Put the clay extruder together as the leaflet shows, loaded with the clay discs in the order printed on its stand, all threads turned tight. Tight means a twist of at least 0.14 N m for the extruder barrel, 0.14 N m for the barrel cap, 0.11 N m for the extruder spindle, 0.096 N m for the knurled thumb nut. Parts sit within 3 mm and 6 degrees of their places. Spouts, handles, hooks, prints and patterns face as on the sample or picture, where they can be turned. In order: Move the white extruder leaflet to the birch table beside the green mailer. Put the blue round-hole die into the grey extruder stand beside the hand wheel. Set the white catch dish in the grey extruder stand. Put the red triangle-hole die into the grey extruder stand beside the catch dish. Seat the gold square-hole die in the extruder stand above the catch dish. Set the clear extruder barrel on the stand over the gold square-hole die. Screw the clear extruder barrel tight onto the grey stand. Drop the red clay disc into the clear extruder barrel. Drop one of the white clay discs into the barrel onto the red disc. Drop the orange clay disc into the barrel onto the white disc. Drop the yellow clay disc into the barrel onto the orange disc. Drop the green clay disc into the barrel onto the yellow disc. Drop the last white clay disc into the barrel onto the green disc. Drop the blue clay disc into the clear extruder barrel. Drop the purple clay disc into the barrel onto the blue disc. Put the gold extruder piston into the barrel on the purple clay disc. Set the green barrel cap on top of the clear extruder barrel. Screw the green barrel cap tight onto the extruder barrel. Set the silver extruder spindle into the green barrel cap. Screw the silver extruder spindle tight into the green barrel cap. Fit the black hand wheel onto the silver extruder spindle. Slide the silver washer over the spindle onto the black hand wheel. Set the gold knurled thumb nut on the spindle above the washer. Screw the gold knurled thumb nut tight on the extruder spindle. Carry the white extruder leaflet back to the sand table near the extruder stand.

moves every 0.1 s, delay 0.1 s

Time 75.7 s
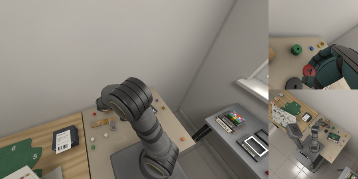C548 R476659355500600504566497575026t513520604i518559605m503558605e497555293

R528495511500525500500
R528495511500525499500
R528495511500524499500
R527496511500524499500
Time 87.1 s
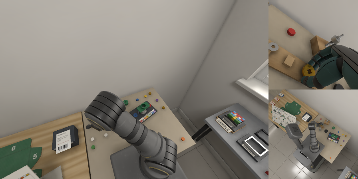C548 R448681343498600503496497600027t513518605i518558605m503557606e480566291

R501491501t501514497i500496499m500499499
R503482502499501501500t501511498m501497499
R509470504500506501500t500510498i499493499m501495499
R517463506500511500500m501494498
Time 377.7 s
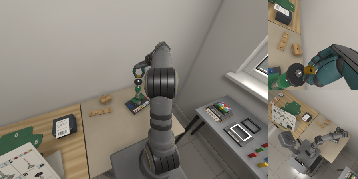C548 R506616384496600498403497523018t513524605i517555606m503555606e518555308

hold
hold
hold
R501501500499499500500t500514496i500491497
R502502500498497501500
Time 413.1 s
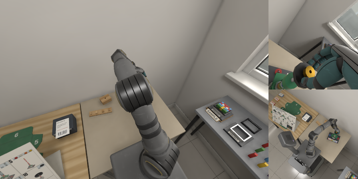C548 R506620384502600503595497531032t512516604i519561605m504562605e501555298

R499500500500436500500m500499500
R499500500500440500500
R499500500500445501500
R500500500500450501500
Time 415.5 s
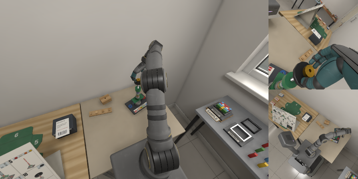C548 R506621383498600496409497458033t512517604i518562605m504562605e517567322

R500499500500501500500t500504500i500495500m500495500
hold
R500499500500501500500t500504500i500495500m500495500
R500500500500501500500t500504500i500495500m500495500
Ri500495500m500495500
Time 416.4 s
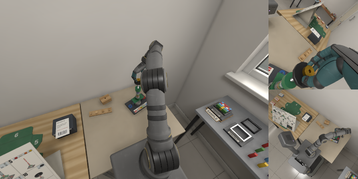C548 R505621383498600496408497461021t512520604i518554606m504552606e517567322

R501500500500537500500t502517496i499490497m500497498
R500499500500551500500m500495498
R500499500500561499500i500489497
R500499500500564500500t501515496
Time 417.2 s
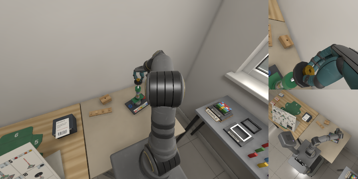C548 R506621383496600499425498566017t512523604i518553605m503552605e518550296

R500500500501547499500m501493497
R500500500501543499500
R499500501501540500500
R499499501501539500500
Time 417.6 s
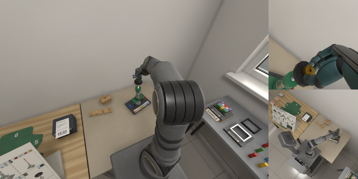C548 R506621383497600501475498597017t511524604i517554605m503553605e521547285

R499500501500541499500
R500499501500546499500
R500499502501552498500
R500499502501558498500e465508520
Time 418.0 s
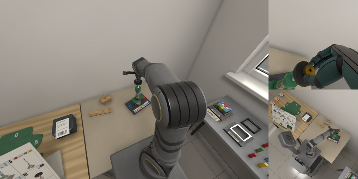C548 R505621383497600502522499597017t511524604i517554605m504553605e520547284

R500499502501562498500
R500499501500565498500
R500499501500566498500t505519493
R500499501499566498500
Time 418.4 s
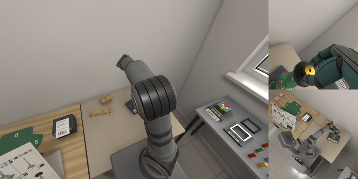C548 R506621384499600504580498560017t511524604i517554605m504552605e507550292

R500500501499563499500
R500500501499553499500
R500500501499540499500
R500500501499523499500
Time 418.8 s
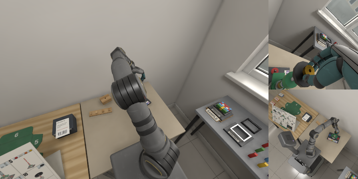C548 R506621383503600503600498491017t512523604i517554605m504552605e495562306

hold
hold
hold
Rt503518494i500487495m500494497
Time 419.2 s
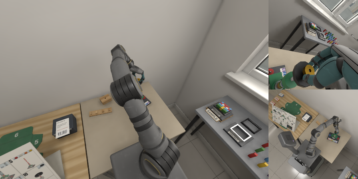C548 R506621383504600502596497472017t513523604i517554605m504552605e493566311

Rt501508498i500494498m500497499
Rt500499500i499500500m500501500
R501499501500498500500t500499500i499501500
R500500501500489500500t500499500i500502500m500502500
R500500501500478500500t500499500i500502500m500502500
R500499500500461500500t500497500i500504500m500504500
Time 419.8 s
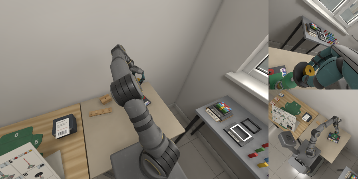C548 R506621383504600502597497475021t512521604i517556605m503554605e493565310

R501499500500448500500t500495500i500506500m500508500
R501499499500439500500t500496500i500504500m500509500
R500500499500435500500m500505500
R500500500500434500500m500501500
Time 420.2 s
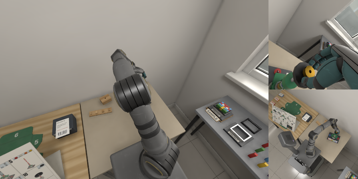C548 R506621384502600504596497528032t512517604i517561605m503562605e500555298

R500500500500435500500m500499500
R500500500500438500500
R499500500500442500500i501500500m500499500
R500500501500448500500
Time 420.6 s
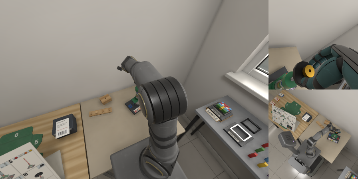C548 R506621383499600503550498587033t512516604i517562605m503563605e515548287

R501499501501455500500
R502499502501459500500
R502499502501461500500
R501499502500460500500
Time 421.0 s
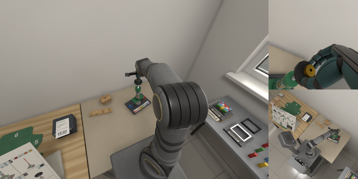C548 R506621383497600502496498600033t512516604i518561606m503562605e521547284

R500499502500457501500
R499498502501453501500
R498498503501446501500
R498499503501440501500
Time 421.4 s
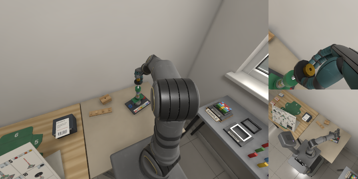C548 R506621383497600500450499586033t512516604i518561606m503562605e519548289

R499499502501435502500
R499500501501434502500
R500500500500434502500e496535557
R500501499500436501500
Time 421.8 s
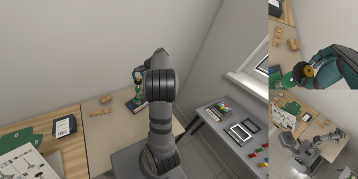C548 R506621384497600499405498531033t512516604i518561606m503562605e516554306

R500501499499446500500
R500500499499458500500
R500500499499475500500
hold
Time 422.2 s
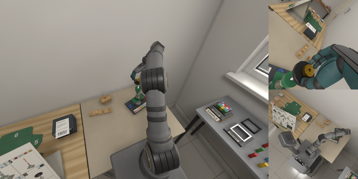C548 R506621383498600497406497466033t512516604i518561606m503562605e516566321

hold
R500499500
hold
Ri500499500m500499500
Rt501504501i500494500m500495500
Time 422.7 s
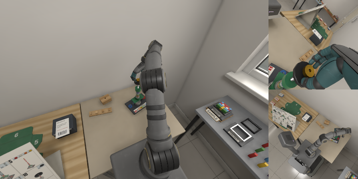C548 R506621383499600496410497457033t512516604i518561606m503562605e516568323

R500500501500501500500
Rt500505500i500494500m500495500
Rt500506500i500494500m500495500
R500500500500501500500t500506500i500496500m500495500
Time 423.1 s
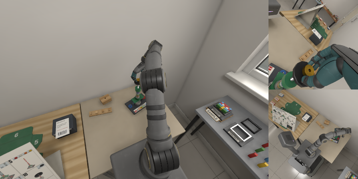C548 R506621384499600496410497457023t513520605i518555606m503556605e516568323

Rt500500499i499499500m500495500
R500500500500502500500t500500499m500495500
Rt500505499i500495499m500499500
R501500500500507500500t501515497i500490497m500498498
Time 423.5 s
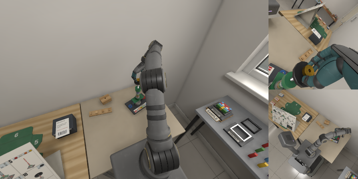C548 R505621383499600496409497459020t512520604i518555606m503552606e516568323

R501500500500516500500t502523494i499485495m500495497
R501499500500532500500t503526491i499482493m501493496
R501499500501549500500
R501499500501562500500
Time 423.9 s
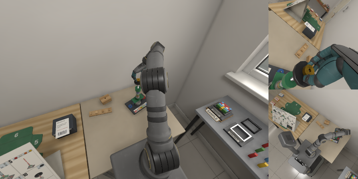C548 R506621384498600497402497481016t511524604i519553606m504552605e516564319

R501499500500568500500t505524491m500493497
R501499500500569500500
R501499499500569500500
R501500499500563500500
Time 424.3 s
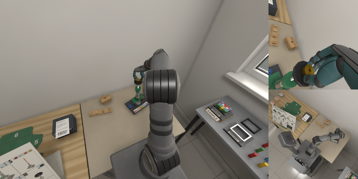C548 R506621384497600499417498556016t511524604i520553606m504552605e516552302

R500500499501554500500
R500500500501546500500t507524491
R500499500501541500500
R499499500501539500500
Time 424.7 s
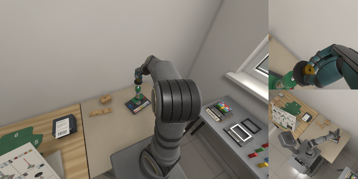C548 R506621383497600501467498594016t511524604i520554606m503552605e520547287

R499499501501538499500
R499499501501538499500
R499499501500543499500
R499499501500553499500
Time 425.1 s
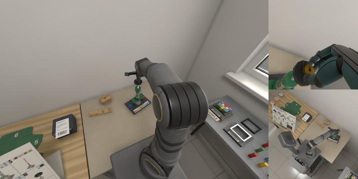C548 R506621383497600502512498599016t512524604i520554606m503552605e521547284

R499499502501562498500e462508519
R499499502501567497500
R499499502501569497500t507523491i497482493
R499499501500570498500
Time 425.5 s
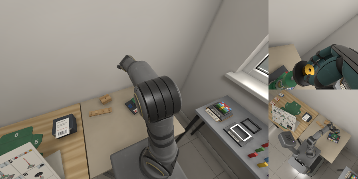C548 R506621383499600503573498568015t509525604i520553606m503552605e511549289

R500499501500565498500t512523492
R500499501499555499500
R500499500499540499500t517524491
R500500499499525499500
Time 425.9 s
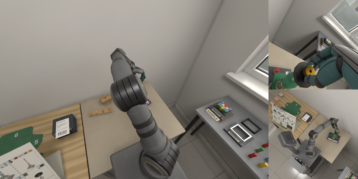C548 R506621383502600503600497503016t508524604i519553606m503552605e496559301

R500500500500513499500
R500500501500508500500
R500500501500506500500
R500500501500506500500t515524491m500492497
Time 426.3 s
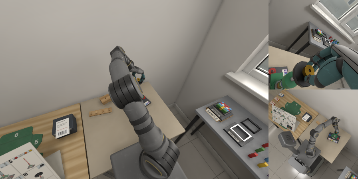C548 R506621383503600502599497486015t508524604i519553606m504552605e493563307

hold
R500500501500503500500
hold
hold
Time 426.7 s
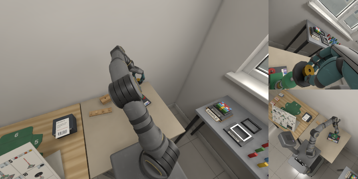C548 R506621383504600502598497482015t508524604i519553606m503552605e492564308

Rt512520494i498485495m501494498
Rt505508498i499494498m500498499
R501500501499500500500t500499500i500501500m500501500
R501499501499499500500t500499500m500501500
R501492501t501498500i500502500m500501500
R501484500500497500500t502498500i500502500m500502500
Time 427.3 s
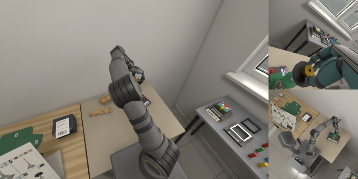C548 R506621383504600502598497482018t507523604i520555606m503553605e492564308

R501476497500491500500t502495500i500505500m500505500
R501473493500484500500t503491500i499510500m500511500
R502473488500479500500t503487500i498513499m500515500
R503474483500477500500t503489500i498512499m500513500
